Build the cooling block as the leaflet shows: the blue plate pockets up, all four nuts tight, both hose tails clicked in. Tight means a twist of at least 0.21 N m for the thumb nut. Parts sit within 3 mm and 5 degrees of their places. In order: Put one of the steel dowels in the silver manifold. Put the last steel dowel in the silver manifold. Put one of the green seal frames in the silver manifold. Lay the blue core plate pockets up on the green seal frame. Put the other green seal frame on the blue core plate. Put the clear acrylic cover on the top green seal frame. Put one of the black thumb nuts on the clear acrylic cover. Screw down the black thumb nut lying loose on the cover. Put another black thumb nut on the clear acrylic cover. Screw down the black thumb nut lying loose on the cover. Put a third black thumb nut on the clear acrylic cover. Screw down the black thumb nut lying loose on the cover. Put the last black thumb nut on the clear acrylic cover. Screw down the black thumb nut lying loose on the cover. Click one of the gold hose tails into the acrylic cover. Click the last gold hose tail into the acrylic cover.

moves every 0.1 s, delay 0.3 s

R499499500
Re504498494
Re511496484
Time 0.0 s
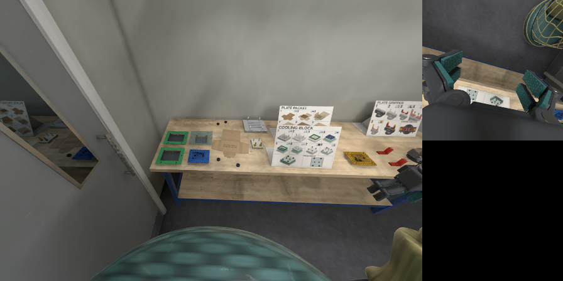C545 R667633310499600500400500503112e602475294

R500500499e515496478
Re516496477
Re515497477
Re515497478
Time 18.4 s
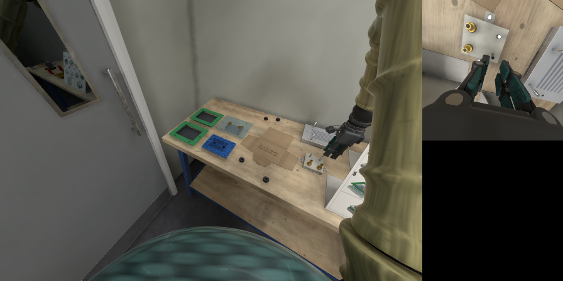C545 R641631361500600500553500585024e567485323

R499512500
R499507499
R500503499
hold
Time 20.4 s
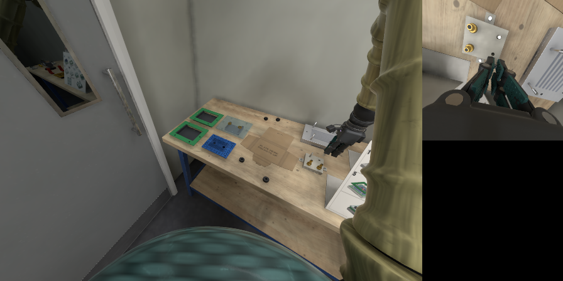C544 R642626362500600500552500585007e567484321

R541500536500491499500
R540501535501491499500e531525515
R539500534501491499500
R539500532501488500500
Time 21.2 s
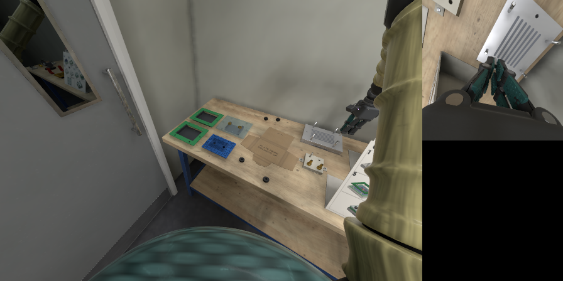C545 R674618390500600499528501596007e589500330

R507514499501486500500
R504523499500492500500
R501526500500497500500
R499520500
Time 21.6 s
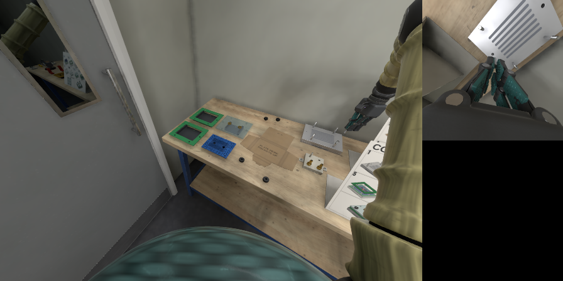C544 R683619395500600499502501600007e600505329

R499511499
R499504499
hold
R499501500
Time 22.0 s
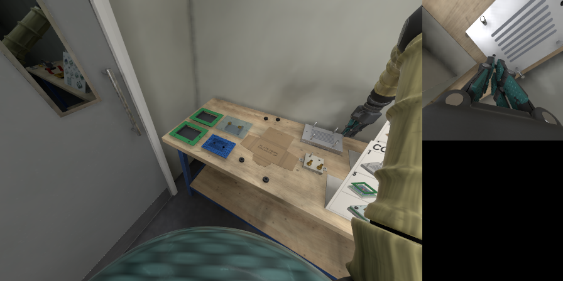C545 R684630394500600499495501600007e603509330

hold
hold
hold
hold
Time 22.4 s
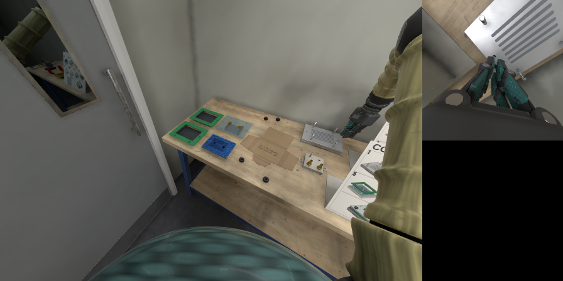C545 R684631394500600500495500600007e604510331

hold
R500501499
R499502499
R499504500
R499504500
R499505499
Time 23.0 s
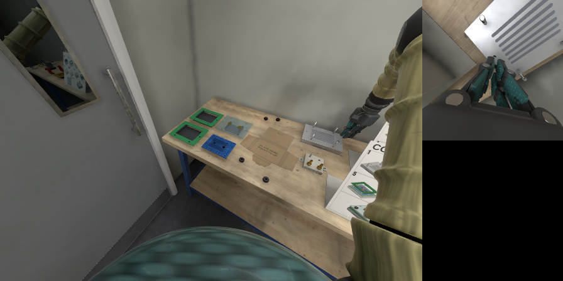C545 R685632394500600500495500600007e604510331

R499504499
R499504499
R500504500
R500505500
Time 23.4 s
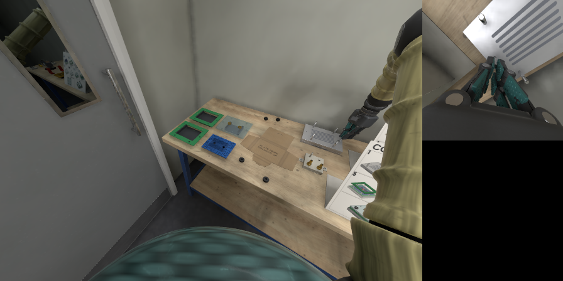C545 R684634394500600500495500600007e604511331

R499506500
R499505500
R499504499
R499504499
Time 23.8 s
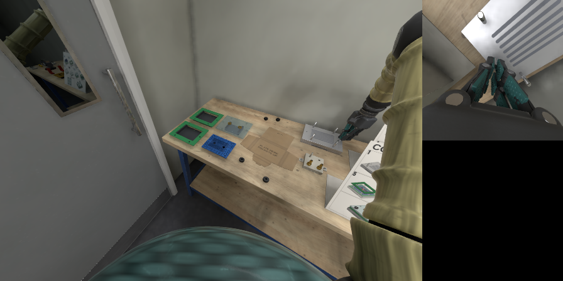C545 R685636394500600500495500600007e605512332

R499504499
R499503499
R499502499
hold
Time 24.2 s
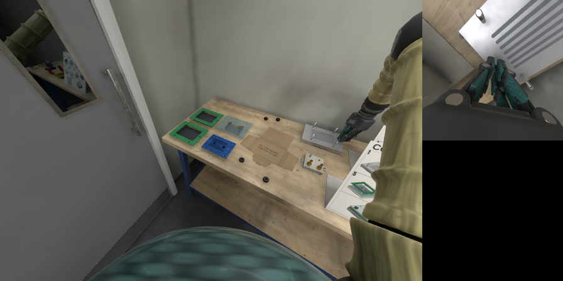C545 R684638394500600500495500600007e606513332

hold
R500499500500500500500
hold
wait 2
R499500500500500500517
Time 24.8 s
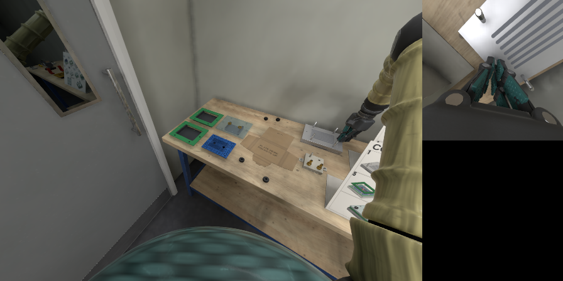C545 R685639394500600500495500600007e606513332

hold
hold
hold
hold
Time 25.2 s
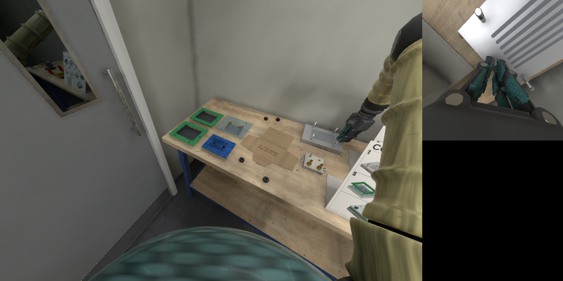C545 R684639394500600500495500600020e606513332

hold
hold
hold
R500498499
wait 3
R499494500
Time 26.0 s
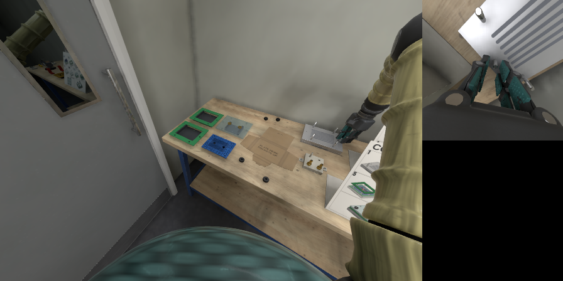C545 R685639394500600500495500600024e606513332

R498486499
R496472498500501500500
R492461496500502500500
R478462490500507500500
R464471482500511500500
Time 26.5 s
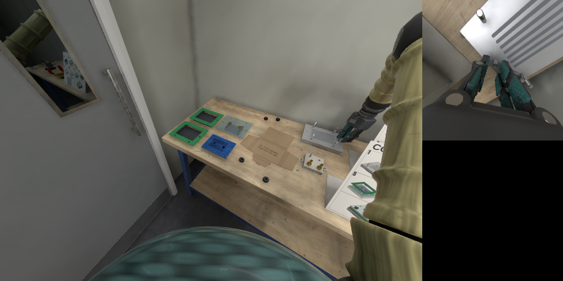C545 R684636394500600500495500600024e605512331

R455484477500514500500
R451494475499515500500
R450499474499516500500
R451500474499516500500
